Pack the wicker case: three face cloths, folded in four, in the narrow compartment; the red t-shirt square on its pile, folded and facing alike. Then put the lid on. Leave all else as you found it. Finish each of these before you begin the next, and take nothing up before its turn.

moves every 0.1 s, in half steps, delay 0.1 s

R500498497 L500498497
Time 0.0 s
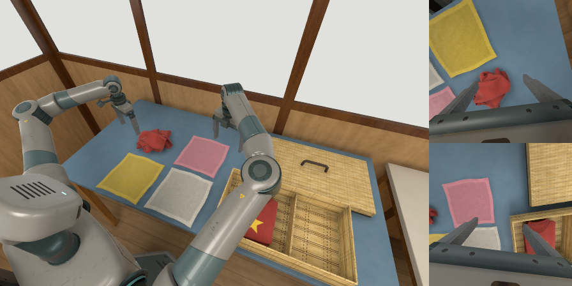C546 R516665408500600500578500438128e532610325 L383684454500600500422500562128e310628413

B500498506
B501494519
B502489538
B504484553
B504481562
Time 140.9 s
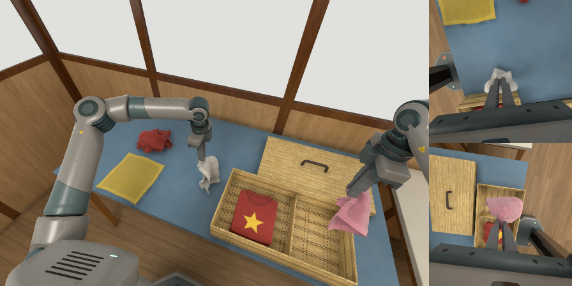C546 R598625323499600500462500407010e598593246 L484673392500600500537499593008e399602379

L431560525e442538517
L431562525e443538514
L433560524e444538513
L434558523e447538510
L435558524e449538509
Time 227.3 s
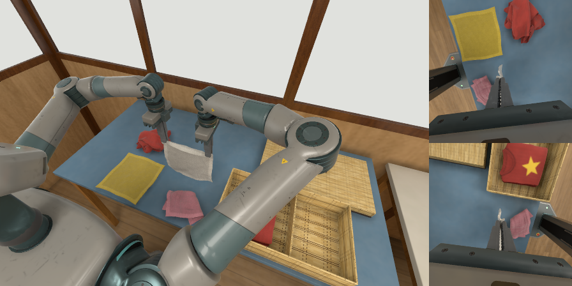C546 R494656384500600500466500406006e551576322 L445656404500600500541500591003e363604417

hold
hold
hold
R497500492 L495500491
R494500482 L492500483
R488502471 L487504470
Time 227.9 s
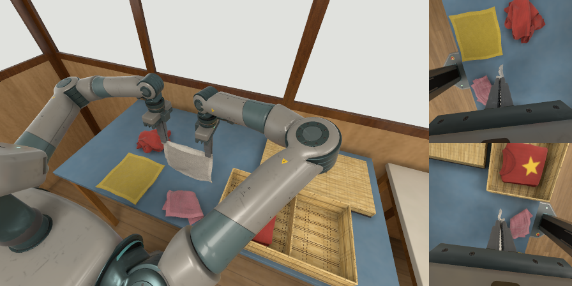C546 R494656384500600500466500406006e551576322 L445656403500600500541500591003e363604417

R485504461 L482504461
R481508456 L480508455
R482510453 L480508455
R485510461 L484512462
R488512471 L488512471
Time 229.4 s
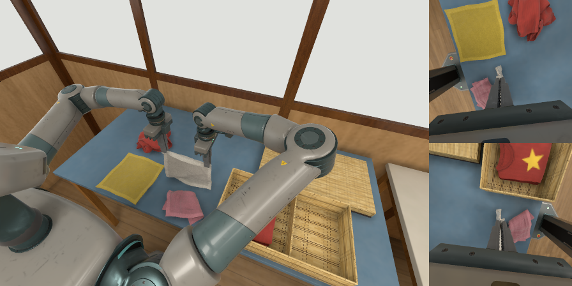C546 R494671382500600500466500406006e553583325 L444670402500600499541501591003e361613418

R517540542 L516540541
R519540544 L516540543
R516540543 L516540543
R517538542 L516538543
R516536541 L516538541
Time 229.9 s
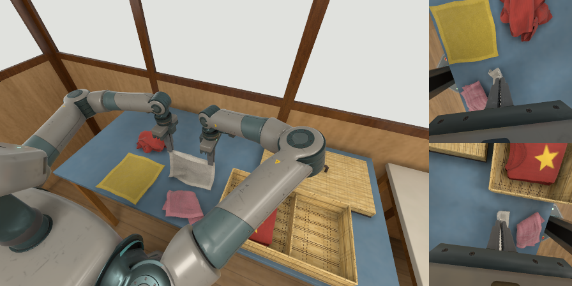C546 R497680392500600500466500406006e552590330 L448679411500600499541501591003e364619418

R515536539e486526528 L515536539
R515538539e488524524 L513536540
R515538539 L513538540
R515538539 L516538541
R516536538 L515536539e519516498
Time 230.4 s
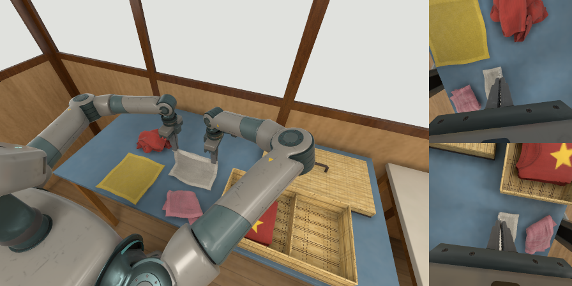C546 R501688400500600500466500406006e549595335 L451688420500600499541501591003e367624418

R515532536 L514532535
R513528530 L510528530
R509520521 L509520521
R505512514 L504514515
R503506508
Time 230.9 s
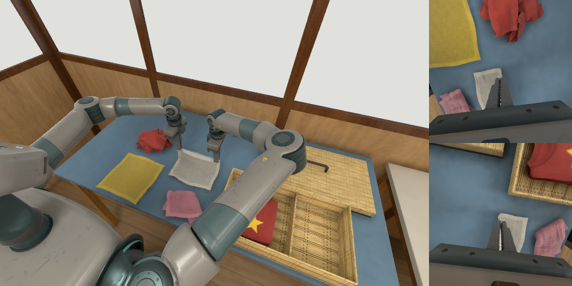C546 R504694407500600500466500406006e548600338 L454694426500600500541500591003e369626417

L500502503
hold
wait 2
R498502494 L496502495
R497508492 L497508492
R495518486 L493518488
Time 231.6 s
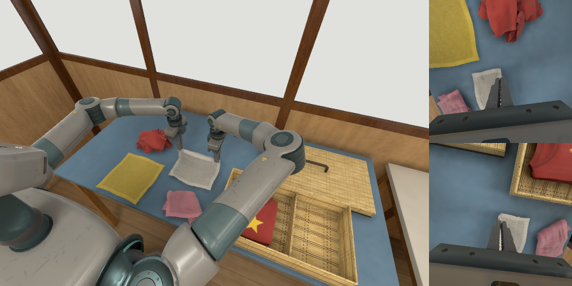C546 R504695407500600500466500406006e548600338 L454695427500600500541500591003e369627417

R492526483 L492526483
R490532477 L490532480
R490536475 L489536476
R489536473 L489536473
R489532473 L489534473
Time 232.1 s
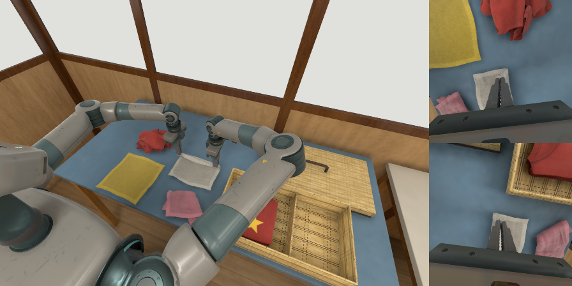C546 R502702403500600500466501406006e549604338 L452702423500600500541500591003e367631417

R489528473 L488530471
R488528471 L485528471
R486526468e501512502 L486526468
R485526464e505506496 L484526467
R485524461 L484526462
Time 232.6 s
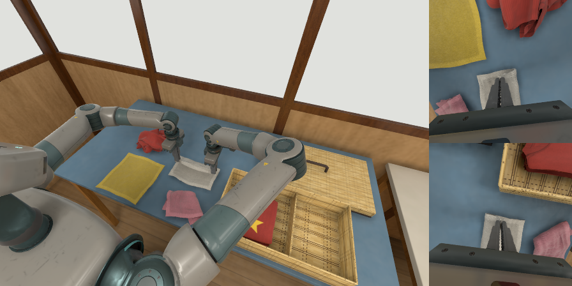C546 R499708397500600500466501406006e550606337 L450708417500600500541500591003e365635417

R485526461 L482526461
R485524461 L484522462
R486522463 L485520464
R487518467 L486518465e492508499
R488516471 L487516470
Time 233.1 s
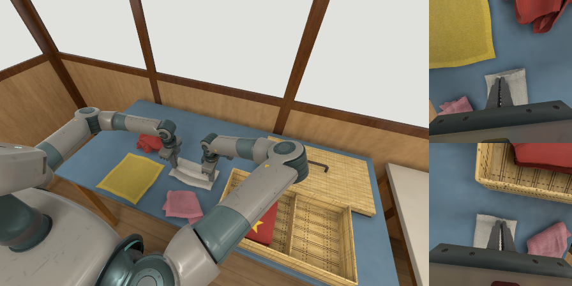C546 R497714389500600501466501406006e551608336 L447713409500600500541500591003e362639416

R490512477 L490512477
R492508483 L492508486
L495504491
hold
hold
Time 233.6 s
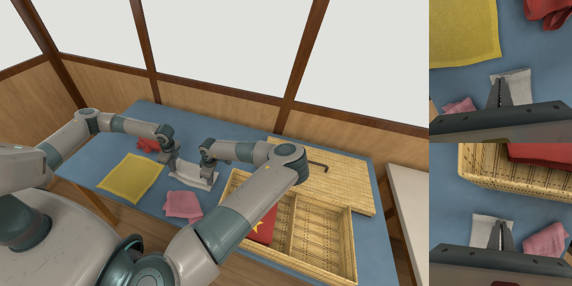C546 R495716386500600501466501406006e552609336 L446715406500600500541500591003e362639416

hold
hold
R499498496500500500504 L498498497500500500510
R497498492500500500513 L496498495500500500515
R494498489 L495498491
R493498488500500500509 L496498488500500500509
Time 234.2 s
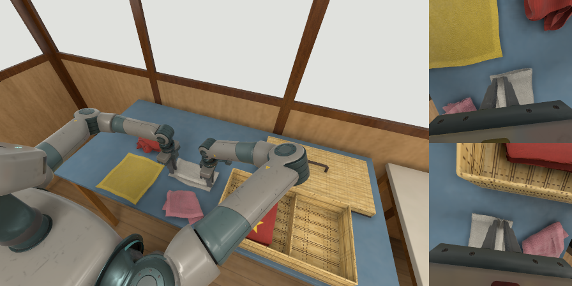C546 R495716385500600500466500406019e552609335 L445715405500600500541500591018e361639416

R495498486 L495498486
R496498488 L495498486500500500503
R497494490 L494494489
R495488491 L495488491
R497476492 L497476492
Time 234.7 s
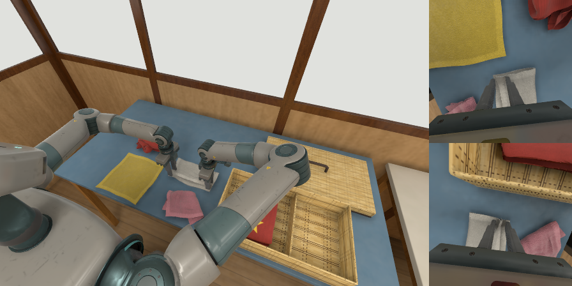C546 R494715383500600500466500406028e552609335 L444715403500600500541500591030e361639416

R496464495500500500503 L497464492
R498458497 L498458494
R498456497 L498456494
R498464494e499476496 L498464497
R497474492500498500500 L500472500500502500500
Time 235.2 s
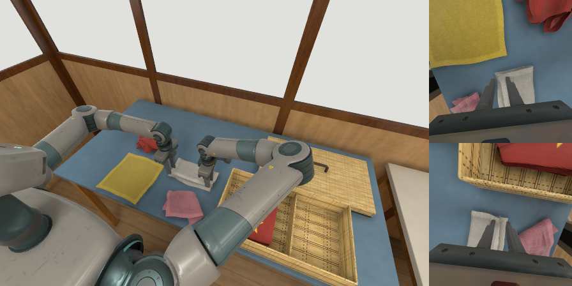C546 R494707383500600501466500406031e553604333 L444707402500600500541500591030e361635417

R497482492502494499500 L506482505500506500500
R495486491502488499500 L512488509498510501500
R497488490502480499500 L519490515498516501500
R497490487503474498500 L524490522496522501500
R497492487503468498500 L531490527496528501500
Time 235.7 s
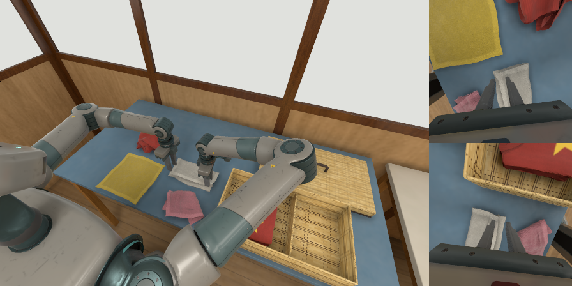C546 R493705381501600502475502403031e554601332 L447704405499600499548502588030e363633417

R499492486505464496500 L535492529496532501500
R499492486505460496500 L540492532496536501500
R498492484505458496503 L544492534496538501503
R496492485505454496500e502490493 L546492533494540499500
R496494485505452496500 L547494532494542499500
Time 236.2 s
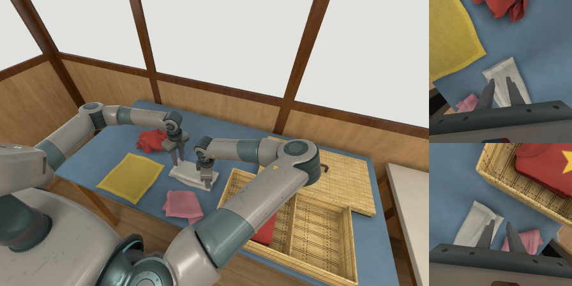C546 R493703378502600506505506400034e555600330 L456703412497600495569506572033e372632416

R497494487504452495500 L548494529493542498500
R497494487505454494500 L548494529493542498500e558492490
R499494488505456494500 L547494525495542496500
R499496488504456495500 L545496519495540496500
R498498491502460493500 L541496511496538498500
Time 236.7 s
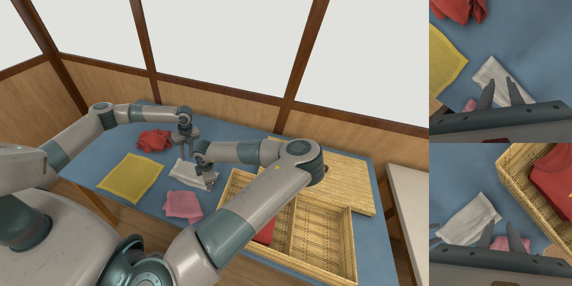C546 R493702376503599510538508408034e556598328 L466702418496599490588508547033e384631415

R498498494502464493500 L538498506496536498500
R498498497501468494500 L533498497498532497500
R497498500502470496500 L531498491498530497500
R496500501502472496500 L531500484498530497500
R495502504502472496500e493496508 L535502480498530497500
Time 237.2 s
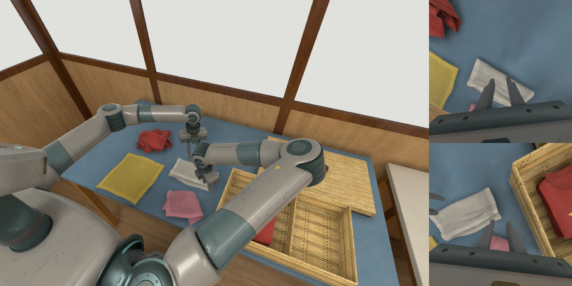C546 R493702376504599512560507420034e555598328 L474702418495599488597508524033e393631412

R498506507501472494500 L537506479496530495500
R497506510501472494500 L539508475496530495500
R499508511501472494500 L539508475495532496500
R497510512501472494500 L541510471495532496500
R498510514501472494500 L542510473498532497500
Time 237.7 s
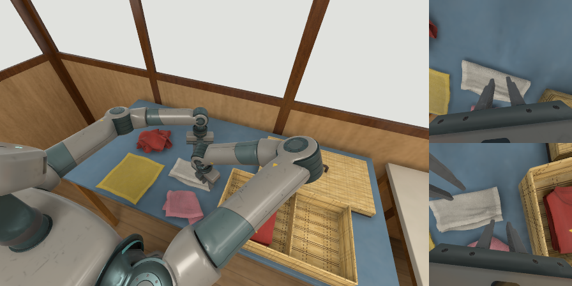C546 R493704378505599514575505434034e554597330 L482704413494599486600506501033e402633408

R497512515499474496500 L544510471498530497500
R497510515500476497500 L542510473496530495500
R497510515500476497500 L539510472496528495500
R497510515502478496500 L536512472496526495500
R497510515501478494500 L535510473499524496500e545502476
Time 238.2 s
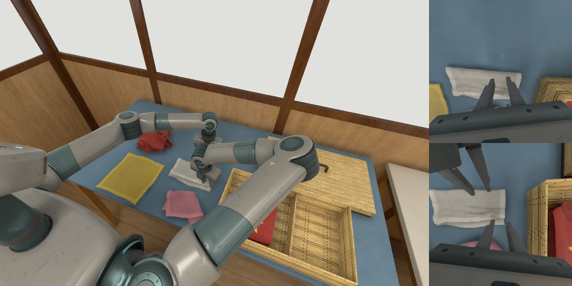C546 R493707381505599515586503450034e552599333 L492707407494599484598503479033e412635403

R497510512501482494500 L532510476499522496500
R497508512500484497500 L529508478499520496500
R497508510500486497500 L524506482498516497500
R497506510500488497500 L521506484499514498500
R496504505 L514504489499510498500
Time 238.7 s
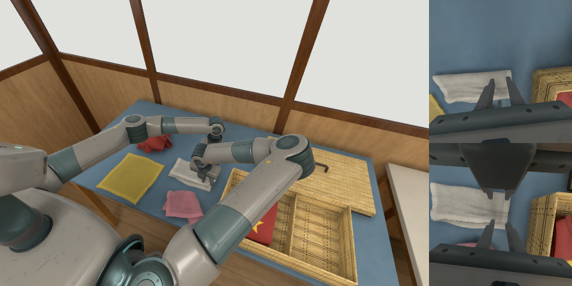C546 R493709384506599516592501460034e551600335 L498709403493598484594501465033e419635399

R497502502502494499500 L508502491
hold
R497500500500498500500
hold
hold
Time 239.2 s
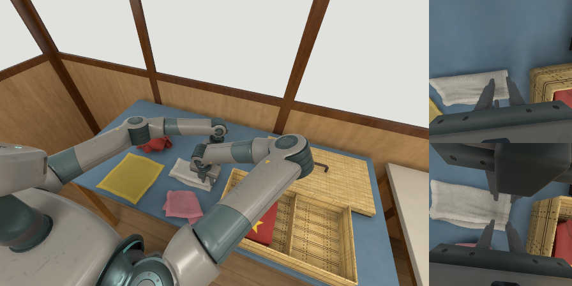C546 R493710384506599516593500463034e551600335 L500710402493598484593500463033e420636398

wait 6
R498502501 L497502500500502500500
R500508503 L497510500
R499518506502500499500e495512509 L497520500
R500526507e494518512 L497528500497500500500
R499532508e491522515 L498532501
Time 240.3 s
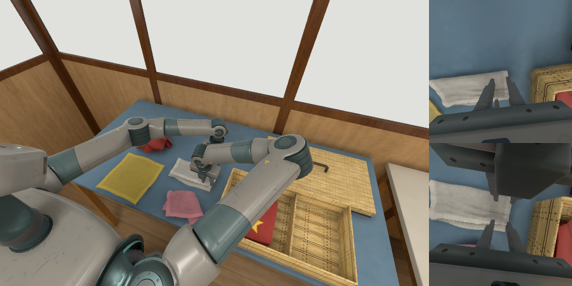C546 R493712385506598516593500463034e550602336 L500712402493598484593500462033e421637397

R499532508502500499500 L498532501
R499528506 L498528501
R498520504503500500500 L497518500500500500500
L497510500
R498506501
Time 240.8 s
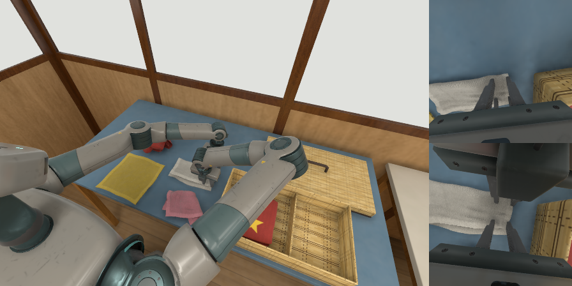C546 R493718387506598517593501463033e549605338 L500718402493598482593500462033e422641396

hold
hold
hold
R500506500500500500496 L497504500500500500496
hold
